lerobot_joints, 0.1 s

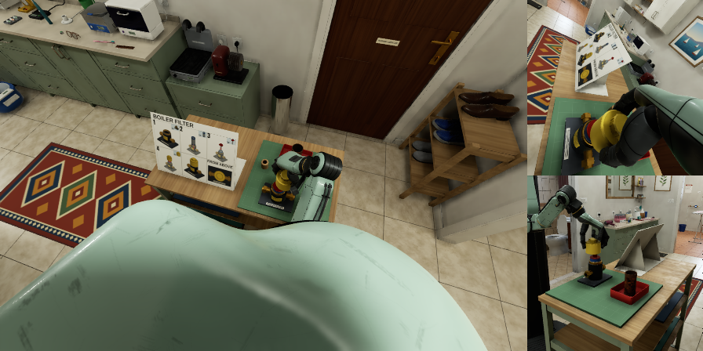R joints -18 3 120 31 -100 -47, 437 236 1072, 1 -1 -100, 22 97 0, 69, tips 19 11 149, 31 98 150, 8 99 150, -13 51 68. Torso joints 837. Camera 80 43 1800, 37 32 -87, 65 -76 0
{"j1.pos": -18.0, "j2.pos": 2.8, "j3.pos": 120.3, "j4.pos": 31.2, "j5.pos": -100.0, "j6.pos": -47.4, "grip.pos": 59, "thumb_x.pos": 18.9, "thumb_y.pos": 10.9, "thumb_z.pos": 148.7, "index_x.pos": 31.2, "index_y.pos": 98.3, "index_z.pos": 150.0, "middle_x.pos": 8.2, "middle_y.pos": 98.8, "middle_z.pos": 150.0, "ring_x.pos": -13.3, "ring_y.pos": 51.1, "ring_z.pos": 67.5, "t1.pos": 837.5}

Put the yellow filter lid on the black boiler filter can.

{"j1.pos": -20.0, "j2.pos": 3.1, "j3.pos": 119.9, "j4.pos": 32.2, "j5.pos": -100.5, "j6.pos": -48.2, "grip.pos": 46, "thumb_x.pos": 19.9, "thumb_y.pos": 25.9, "thumb_z.pos": 147.7, "index_x.pos": 30.6, "index_y.pos": 91.2, "index_z.pos": 149.7, "middle_x.pos": 8.1, "middle_y.pos": 89.6, "middle_z.pos": 148.7, "ring_x.pos": -13.3, "ring_y.pos": 50.6, "ring_z.pos": 68.3, "t1.pos": 837.5}
